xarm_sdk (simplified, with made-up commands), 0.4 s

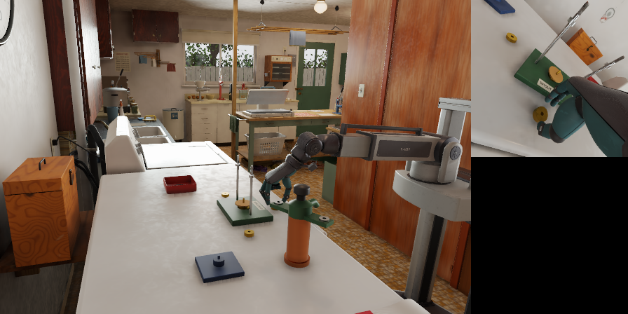R 706 90 972, -1 -7 -100, 100 -4 -1, 41, tips 15 20 122, 24 76 123, 6 76 123, -9 31 78, -19 32 71. Base. Camera 1054 1158 1414, -18 -95 -25, -98 18 2
arm.set_servo_cartesian([706.0, 89.7, 972.4, -179.6, 4.3, 87.6])
arm.set_gripper_position(377)
arm.move_thumb(14.9, 19.8, 122.2)
arm.move_index(23.6, 75.8, 122.9)
arm.move_middle(6.5, 76.4, 122.6)
arm.move_ring(-8.5, 31.3, 78.3)
arm.move_little(-18.5, 32.1, 70.5)
base.move(0.0, 0.0, 0.0)

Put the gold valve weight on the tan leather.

arm.set_servo_cartesian([706.1, 90.5, 956.0, -179.6, 4.3, 87.6])
arm.set_gripper_position(242)
arm.move_thumb(14.9, 23.4, 122.3)
arm.move_index(23.6, 66.5, 123.0)
arm.move_middle(6.5, 68.1, 122.6)
arm.move_ring(-9.4, 31.5, 77.9)
arm.move_little(-18.2, 32.3, 71.0)
base.move(-0.1, 0.0, 0.0)
